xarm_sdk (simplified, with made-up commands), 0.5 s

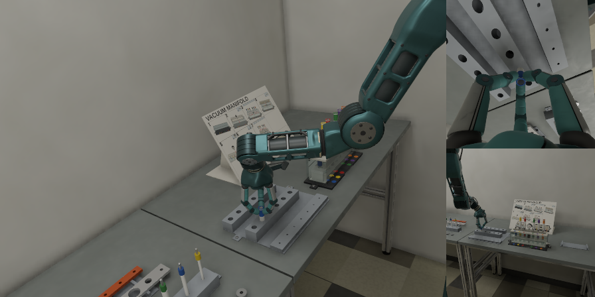R 368 305 78, -1 0 -100, -85 53 0, 11, tips 0 -13 151, 12 7 151, -12 7 151. Base. Camera -405 653 674, 86 -29 -41, -38 -91 -15
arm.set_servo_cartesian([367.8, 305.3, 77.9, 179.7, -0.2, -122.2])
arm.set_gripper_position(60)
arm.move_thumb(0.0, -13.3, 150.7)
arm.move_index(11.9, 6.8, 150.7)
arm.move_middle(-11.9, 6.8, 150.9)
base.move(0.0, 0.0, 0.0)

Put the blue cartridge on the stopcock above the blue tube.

arm.set_servo_cartesian([368.0, 305.8, 115.2, 179.7, -0.2, -122.2])
arm.set_gripper_position(0)
arm.move_thumb(0.0, -3.0, 146.4)
arm.move_index(-1.1, -0.5, 143.3)
arm.move_middle(2.1, -1.1, 143.0)
base.move(-0.2, 0.0, 0.0)
